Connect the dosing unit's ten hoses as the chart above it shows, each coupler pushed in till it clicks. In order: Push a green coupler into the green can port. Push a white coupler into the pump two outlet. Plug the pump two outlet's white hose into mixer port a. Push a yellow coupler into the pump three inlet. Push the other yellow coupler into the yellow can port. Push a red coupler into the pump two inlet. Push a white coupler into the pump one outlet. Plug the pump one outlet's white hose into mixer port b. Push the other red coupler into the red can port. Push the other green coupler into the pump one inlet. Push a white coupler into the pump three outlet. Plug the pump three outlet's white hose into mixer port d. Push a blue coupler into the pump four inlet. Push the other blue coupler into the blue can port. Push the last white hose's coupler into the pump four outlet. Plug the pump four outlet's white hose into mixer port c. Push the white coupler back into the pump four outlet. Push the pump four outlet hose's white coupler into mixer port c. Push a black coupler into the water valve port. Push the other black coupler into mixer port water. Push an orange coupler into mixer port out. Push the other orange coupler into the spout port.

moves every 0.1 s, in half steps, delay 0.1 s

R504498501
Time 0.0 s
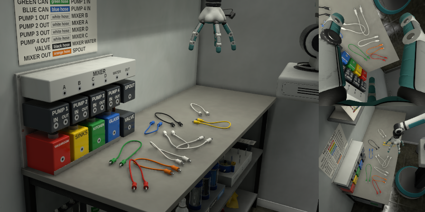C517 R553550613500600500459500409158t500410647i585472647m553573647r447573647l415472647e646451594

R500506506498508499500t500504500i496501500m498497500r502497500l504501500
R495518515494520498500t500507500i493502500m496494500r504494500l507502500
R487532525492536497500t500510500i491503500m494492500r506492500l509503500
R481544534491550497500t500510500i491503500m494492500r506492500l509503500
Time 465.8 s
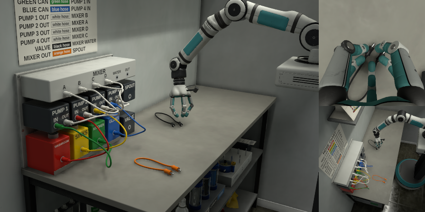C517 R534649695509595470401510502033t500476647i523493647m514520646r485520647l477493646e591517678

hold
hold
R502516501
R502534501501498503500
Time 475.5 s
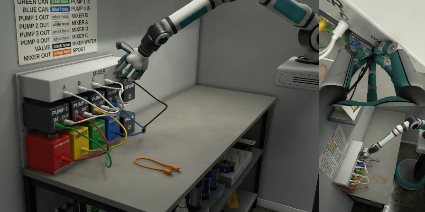C517 R467589632444577530566520572012t500486643i520494645m507510642r492513643l485495643e591492625

hold
hold
hold
R501498503503500503500t500510494i479506487m491487490r509486490l516505490
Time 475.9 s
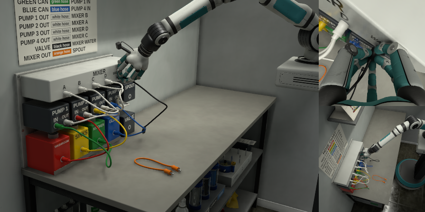C517 R467589632444577530566520572012t500486643i520494645m507510642r492513643l485495643e591492625

R501496504508500514500t500507496i483505490m494491493r507489493l513504493
R501494503513500524500t500504498i486504493m496493496r505492496l509503496
R501492503515500529500t500503499i489504494m497495497r504493497l507502497
R504490501515500529500t500503499i490503494m498496498r503494497l507502497
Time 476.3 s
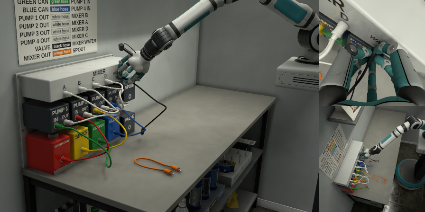C517 R466589632436568535564522574013t500485644i520494646m507511643r491513644l484495644e592491623

R504492501515500529500t500502499i495502497m498497498r504495497l506501497
R501500503515500529500i499499500m499499499r503495497l506502497
R499502502516500531500t500501499i501499501l505502498
R497500501516500531500
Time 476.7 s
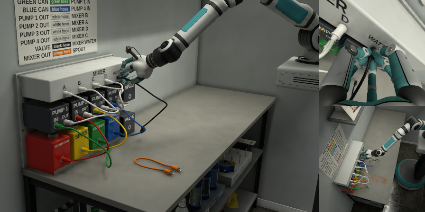C517 R467588632423549542558526577013t500485644i512496642m507510643r491513644l484494644e592491621

R497498503511500521500r502495497l504502498
Rm499499499l504503498
Rr502496498
hold
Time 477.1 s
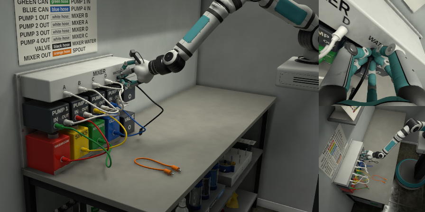C517 R466589632418537544555528579013t500485644i513496642m507510643r491514644l484493644e590495619

Rt499500500m499500500
hold
Ri501500501l504504498
hold
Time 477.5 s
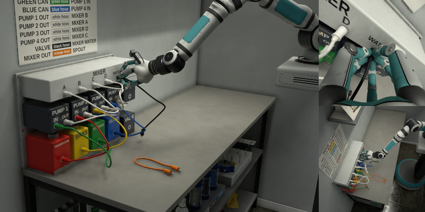C517 R466588632418537544555528579014t500485644i513496642m507511643r491514644l483494644e590495619

hold
hold
Rr502495498
Rm500499500
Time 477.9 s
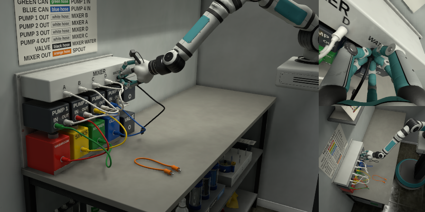C517 R466588632418537544555528579014t500485644i514496643m507511643r491514644l483494644e590495619

hold
Rr502496498l505502499
Rl505502498
hold
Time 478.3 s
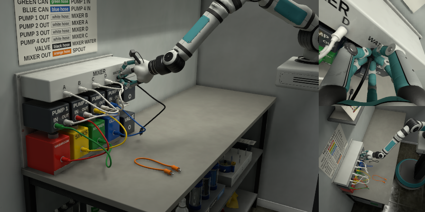C517 R466588632418536544555528579014t500485644i514496643m507511643r491514644l483493645e590495619

R501496504l505503497
Rr501496498
hold
hold
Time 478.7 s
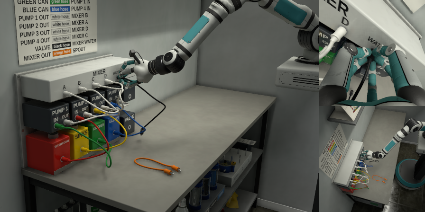C517 R466588632418536544555528579014t500485644i514496643m508511643r491514644l483493645e590495619

hold
hold
hold
Rt500504498i496501497m497496497r504493496l509505495
R502498505503496503500t500512493i485505490m490487489r510483488l520508487
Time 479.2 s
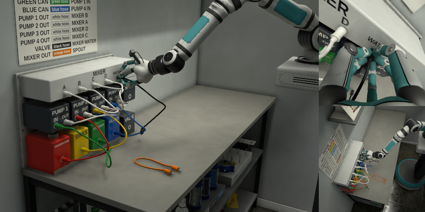C517 R466588632418536544555528579014t500485644i514496643m508511643r491514644l483493644e590495619

R502500505504492506500t500519487i476508481m484479479r516475478l530511476
R500500506502494505500i479507484
R498500506m485480481l528512477
R495498507
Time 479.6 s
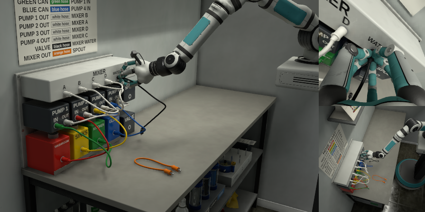C517 R466589632415533541551528581010t500488643i510497640m506509641r493513643l485494643e590495620

R490498509
R488498510
R487498512
R484498513
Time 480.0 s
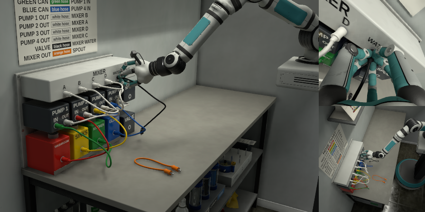C517 R465588633415533541551528581010t500488642i510497640m506509641r492513643l485494643e590496620

R483496513i480506484r516476479l528511478
hold
hold
hold
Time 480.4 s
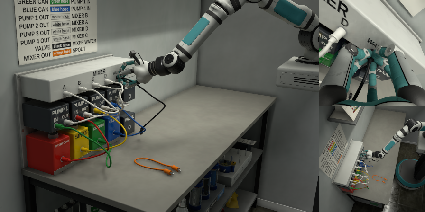C517 R465589633415533541551528581010t500488642i510497640m506509641r492513643l485494643e589496620

R499498504500500500500t500510494i488504492m492488491r509486490l517506490
R509498499t500501499i499500499m499499499r501498499l502501499
R509498499t500499500i500500499m500501500r499500500l499500500
R509498499i501500500
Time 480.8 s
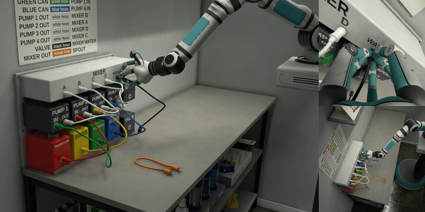C517 R465589633415533541551528581012t500486643i510496641m507510642r492514644l483493644e590495620

Rt500500499m500500499r500500499l500500499
Rt500500499i501500500m500500499r500500499
Rt500496500i504499500m502503500r498503499l497500499
Rt500490502i509497503m507509503r494506501l493499501
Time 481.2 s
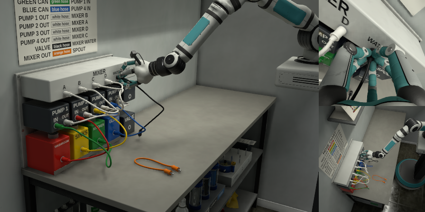C517 R466589633415533541551528581015t500485642i511496640m507511642r491516643l482492644e590495620

Rt500489503i511496505m508510504r493507503l491499502
Rt500492503i510497505r495505503l494499503
Rt500496502i507498503m503504502
R506496502t500498501
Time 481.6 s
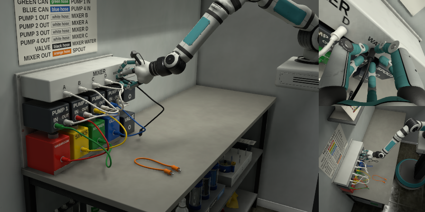C517 R466589633415533541551528581037t500474646i523493645m515521645r484522646l474491646e590495620

Ri503499501m501501501
Rm501501501
hold
hold
R515484495510492495500t500496500i504499500m503503500r497503500l497499499
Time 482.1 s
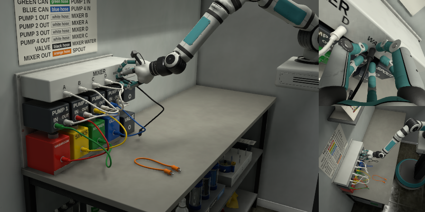C517 R466589633415533541551528581039t500472646i526492646m516522647r484522646l473491647e590495620

R528468489521484490500t500492500i507498500m505506500r495506500l493498500
R542450483530476488500i507498500m505506500r495506500l493498500
R552442481540468485500i505498500
R559440479547462483500t500498500m501502500
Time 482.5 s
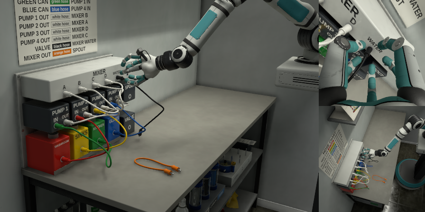C517 R472581629412533535540508591053t500465646i532490646m520528647r480528646l467489647e595487621

R567446480549460482500
R575472483550460480500
R581500487551462478500
R586518491551462478500
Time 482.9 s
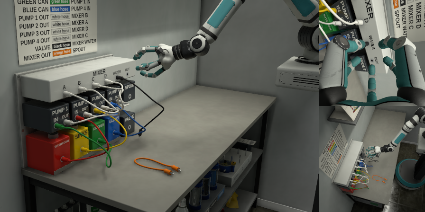C517 R487573624409536521509469595056t500464646i534489646m521529647r479529646l466489647e608473623

R588526492549460477500
R588530492549458477500
R587530496548458479500
R578536501547458481500
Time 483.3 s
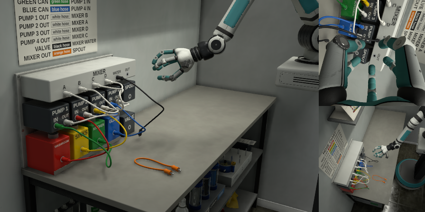C517 R506579622411546508474437574056t500464646i534489646m521529647r479529646l466489647e617466626

R566542505549458482500
R551548512549456482500
R537554522547456483500
R518562532548456486500
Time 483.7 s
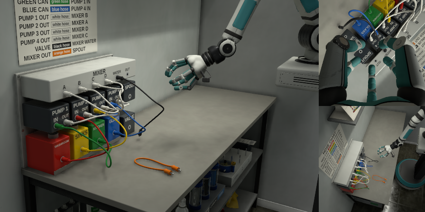C517 R519589623418557499446422533056t500464646i534489646m521529647r479529646l466489647e620464628

R503568539548456486500
R484576550547456487500
R468582559546454491500
R462586563547454494500
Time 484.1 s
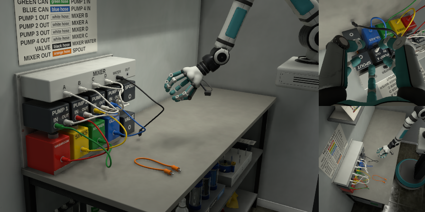C517 R518606632425566494436425484056t500464646i534489646m521529647r479529646l466489647e610471634

R460584564546452496500
R458582561544452495500
R460580556544452497500
R460572539540452502500
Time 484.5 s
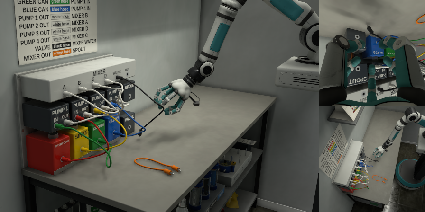C517 R508626646431572491448442437056t500464646i534489646m521529647r479529646l466489647e595486644

R460560517535456504500
R462548499531460503500
R464540489526462503500
R469530486519470505500
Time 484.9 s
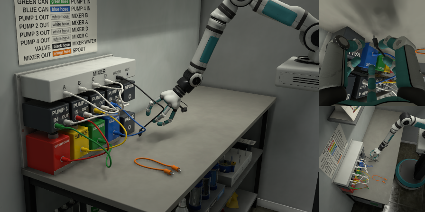C517 R499639648433573487475462411056t500464646i534489646m521529647r479529646l466489647e587501648

R478520490516478504500
R491508495
R500500500502498501500
hold
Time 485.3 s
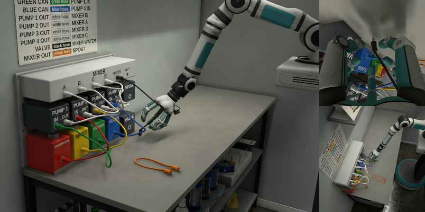C517 R495643647434574485488470405056t500464646i534489646m521529647r479529646l466489647e584507648

R502498501499500502500
hold
hold
R493508502500502500500
R483518500498504499500
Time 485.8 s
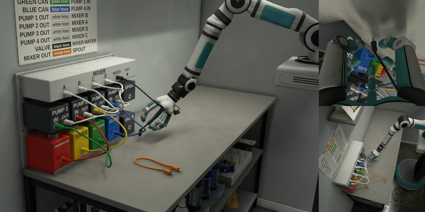C517 R495644647433573485489470405056t500464646i534489646m521529647r479529646l466489647e584508648

R478522496498504499500
R479522494500504500500
R481518489
R484514486t500501500i499501500m499499500r501499500l502501500
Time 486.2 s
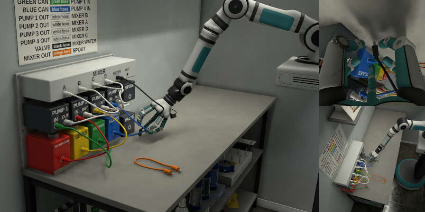C517 R490649646434573486486469406056t500464646i534489646m521529647r479529646l466489647e581514647

R488510485t500504500i496502500m497496500r502497500l505502500
R490506486
R495502492t500504500i495501500r502497500
Rt500501500i498500499m499498499r501499500l503501499
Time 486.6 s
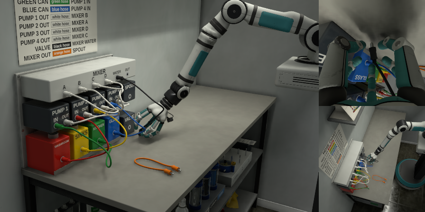C517 R486652643433573486485469406050t500467646i531490646m519526647r480527646l470490647e580518645

Rt500505498i493502497m495494497r504494498l508502497
R504498501t500502500i498501500m498498500r501499500l502500500
Rt500503501i498501501m498498501r502497501l503501501
Rt500502501i499500501m499498501
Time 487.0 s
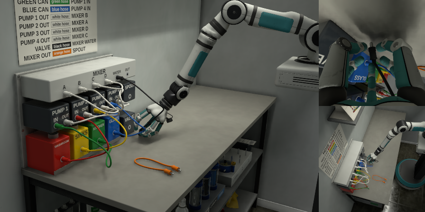C517 R486652642433573486485469406040t500471645i526492645m516522645r483523645l475492645e580518645

Rt500504501i497501501m498497501r502497501l504501501
Rt500505500i496501500m498496500r503496500l505502500
Rt500505500i496501500m497496500r504495500l505502500
Rt500506500i495501500m497496500r504495500l506502500
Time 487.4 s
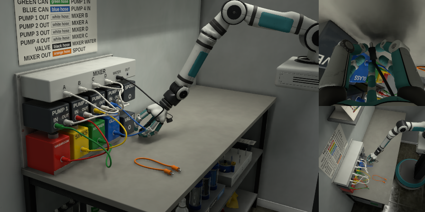C517 R486652642433573486485469406034t500475647i524492647m514520647r485521647l478493647e580518645

Rt500505500i496501500m497496500r504495500l505502500
Rt500505500i496502500m497496500r504495500l506502500
Rt500505500i495502500m497496500r504495500l506502500
Rt500505500m497495500r504495499l506502499
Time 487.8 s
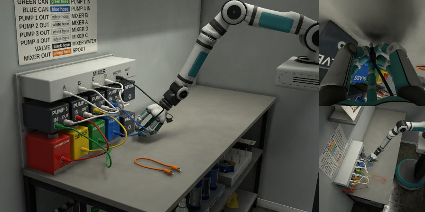C517 R486652642433573486485469406022t500481647i520493647m511515647r489515647l484495647e580518645

Rt500500499i495502500m499499499r501499499l506502499
Rt500502499i497501499m497497498r503496498l503501499
Rt500506497i492502495m493492494r506492495l508503495
Rt500510495i487504492m490488492r509487492l514504491
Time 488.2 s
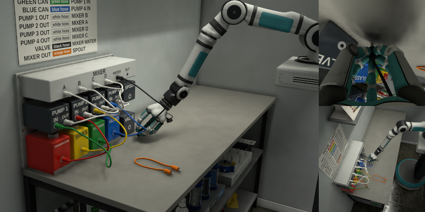C517 R486652642433573486485469406018t500484647i517495648m511514647r490513647l488496648e580518645

Rt500511494i485505490m489486490r511486490l516505489
Ri485505491l515505490
hold
hold
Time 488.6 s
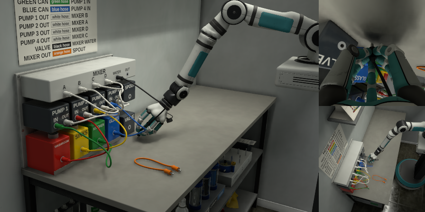C517 R486652642433573486485469406013t500486646i516495646m510512647r491511647l489496646e580518645

R503478503506494507500t500513493i481506489m487483488r512484488l518507488
R502458507514486514500i480506488m486483487r513483487l519507487
R501436509522478521500t500514492m486482486
R503420510532474524500
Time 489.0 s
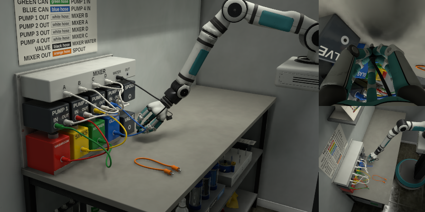C517 R486648643431571487492474404013t500486646i516495646m510512647r491511646l489496646e581515645

R502414511539472527500
R502422511545472529500
R502446513549474529500
R500472513552476526500
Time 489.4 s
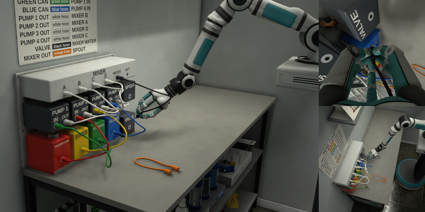C517 R485630645420559490515503401013t500486646i516495646m510512647r492511646l489496646e585504645

R500504511556478521500i480506487r513483486l520507486
R500532511560480518500
R500562511562482516500
R502580511564484513500
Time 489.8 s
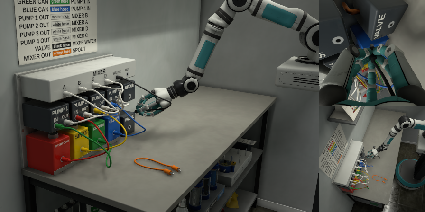C517 R485630648413549499527546416012t500486646i516495646m510512647r492511646l489496646e583507644

R503584510562488510500
R504576508557490508500
R504560506543492505500
R504540506530496505500
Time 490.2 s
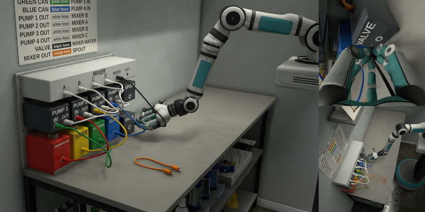C517 R484647651409541510530580448012t500486646i516495646m510512647r492511646l489496646e578526641

R510526502
R515516499507496505500
hold
hold
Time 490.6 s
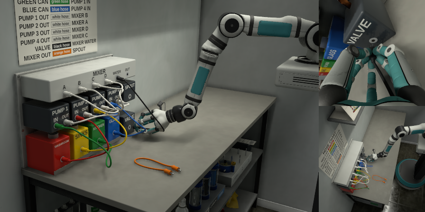C517 R483651651410541515531585458012t500486646i516495646m510512647r492511646l489496646e577531640

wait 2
R513510500
Rt500515491i478507486m485481485r514481485l522508485
R512512502t500523484i469510475m479473474r520473474l531511473
R509512503507494511500t500525482i467511472m478471471r521472471l533511470
